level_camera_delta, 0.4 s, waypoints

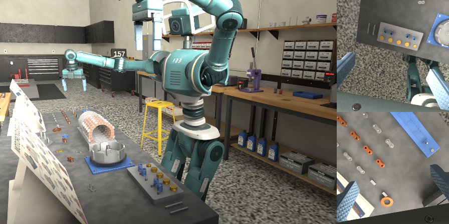R -573 250 1626, 0 98 18, 100 0 -1, 110. L -62 -5 796, 0 100 0, -49 0 87, 110. Base. Camera 1355, 0 23 97, 100 -1 0

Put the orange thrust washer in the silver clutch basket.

R500500501 L500499501 B575557493
